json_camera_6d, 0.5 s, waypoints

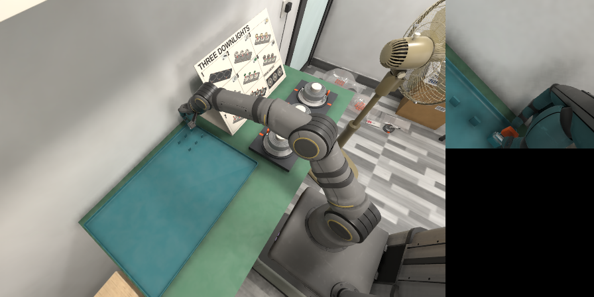R -128 -101 800, 5 51 86, -79 -50 35, 7, tips 12 25 104, 13 53 105, 5 36 62. Base. Camera 688, -5 -51 -86
{"arm": {"position": [-0.128, -0.101, 0.800], "rotation": [-0.604, 0.700, -0.380, -0.795, -0.498, 0.347], "gripper": 0.007, "thumb": [0.012, 0.025, 0.104], "index": [0.013, 0.053, 0.105], "middle": [0.005, 0.036, 0.062]}, "base": [0.000, 0.000, 0.000]}

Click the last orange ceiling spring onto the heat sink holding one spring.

{"arm": {"position": [-0.128, -0.101, 0.799], "rotation": [-0.605, 0.700, -0.380, -0.795, -0.498, 0.346], "gripper": 0.001, "thumb": [0.013, 0.033, 0.104], "index": [0.014, 0.043, 0.106], "middle": [0.005, 0.036, 0.062]}, "base": [0.000, 0.000, 0.000]}
